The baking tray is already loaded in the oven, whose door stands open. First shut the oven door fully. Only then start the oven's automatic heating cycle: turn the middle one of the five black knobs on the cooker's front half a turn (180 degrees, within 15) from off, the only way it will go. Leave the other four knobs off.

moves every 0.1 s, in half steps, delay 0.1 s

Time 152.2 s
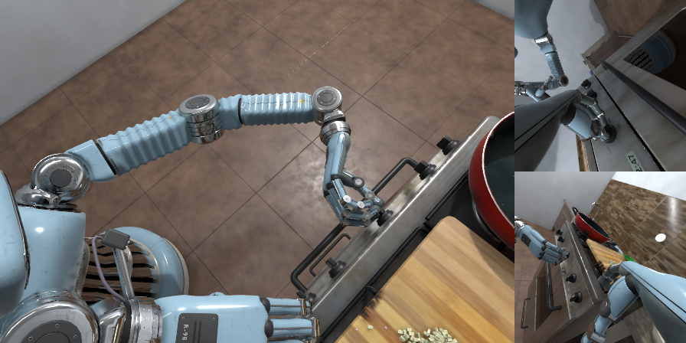C567 R494617242500600500600500496108t516523626i525655627m507655627r489656622l472656603e450596171 L548649288585500447553500585009t516423627i525398627m506398627r489403622l472400606e459650345

L498498499t500504500i500503499m500501499r500499500l501500500
Lt500499499i499507498m500504499r500498500
Lt501492496i498510497m500505498
L499498502496500502500t501489496l500499500
L499498502489500510500m500504499
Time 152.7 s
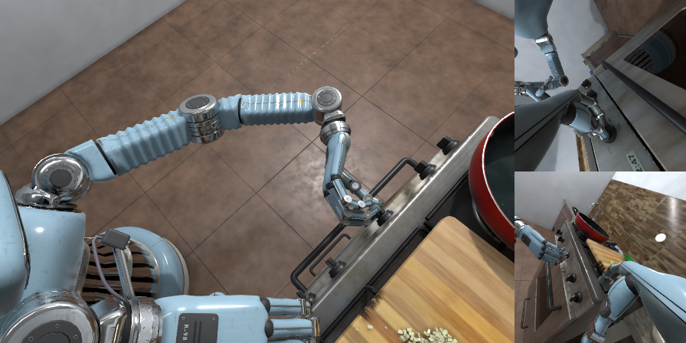C567 R494617242500600500600500496108t516523626i525655627m507655627r489656622l472656603e450596171 L548649288584500447553500584007t516423626i524401627m506399627r489403622l473401606e459651345

L500496500483500520500
L500496500475500529500t501492497
L500496500465498537500
L501496503459498543500
L501496503456500548500
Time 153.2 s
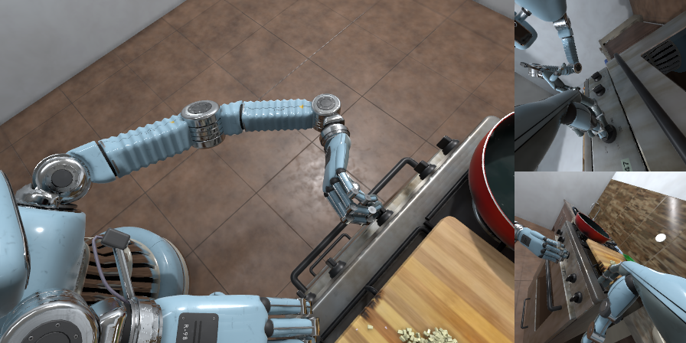C567 R494617242500600500600500497108t516523626i525655627m507655627r489656622l472656603e450596171 L548649288583509446548535580006t516422625i524401626m507399627r489403622l473401606e458657344

L501496503452500553500
L501496503450500553500
L501498503449500555500
L502498504448500557500
L502498504448498557500
